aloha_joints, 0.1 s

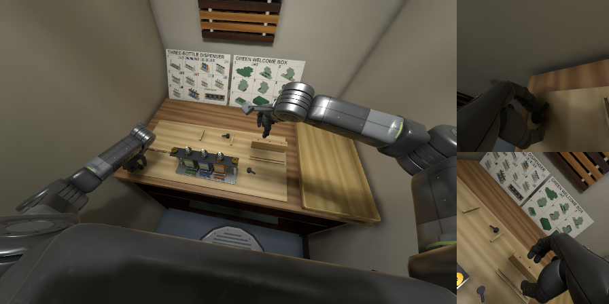R joints 79 33 -80 113 -132 82 -112, 470 -58 272, -1 0 -100, 98 20 -1, 40, tips 14 19 124, 24 74 125, 6 74 125, -10 40 66, -21 39 59. L joints 23 50 -36 82 28 -106 134, 366 500 35, 0 0 -100, 49 -87 0, 36, tips 16 -22 124, 24 -72 126, 7 -72 126, -10 -41 66, -22 -39 59. Torso joints 368. Base. Camera 65 12 689, 56 8 -82, 15 -99 0
[0.408, 0.868, -0.620, 1.433, 0.488, -1.858, 2.331, 0.37, 0.016, -0.022, 0.124, 0.024, -0.072, 0.126, 0.007, -0.072, 0.126, -0.010, -0.041, 0.066, -0.022, -0.039, 0.059, 1.371, 0.575, -1.401, 1.969, -2.296, 1.436, -1.963, 0.41, 0.014, 0.019, 0.124, 0.024, 0.074, 0.125, 0.006, 0.074, 0.125, -0.010, 0.040, 0.066, -0.021, 0.039, 0.059, 0.368, 0.000, 0.000, 0.000]

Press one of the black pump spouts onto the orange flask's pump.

[0.406, 0.863, -0.622, 1.425, 0.482, -1.848, 2.331, 0.26, 0.015, -0.027, 0.124, 0.024, -0.066, 0.126, 0.007, -0.066, 0.126, -0.010, -0.041, 0.066, -0.021, -0.039, 0.059, 1.371, 0.575, -1.401, 1.969, -2.296, 1.436, -1.963, 0.42, 0.014, 0.019, 0.124, 0.024, 0.075, 0.125, 0.006, 0.075, 0.125, -0.010, 0.040, 0.066, -0.021, 0.039, 0.059, 0.368, 0.000, 0.000, 0.000]
